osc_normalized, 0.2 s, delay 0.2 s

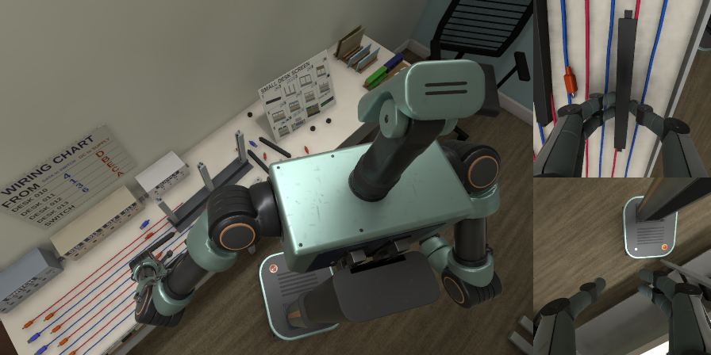R 129 -256 134, -5 4 -100, 2 100 4, 45, tips 0 -31 145, 12 30 146, -12 30 146. L 153 578 26, 4 3 -100, -83 -56 -5, 13, tips 0 16 145, 12 -14 146, -12 -14 146. Base. Camera -119 221 1271, 43 -10 -90, -23 -97 0

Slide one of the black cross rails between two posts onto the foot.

[0.000, 0.000, 0.000, 0.000, 0.000, 0.000, 0.29, 0.000, 0.000, 0.000, 0.000, 0.000, 0.000, 0.000, 0.000, 0.000, 0.120, -0.131, 0.187, 0.002, 0.007, -0.007, 1.00, 0.000, 0.000, 0.000, 0.000, 0.000, 0.000, 0.000, 0.000, 0.000, 0.000, 0.000, 0.000]
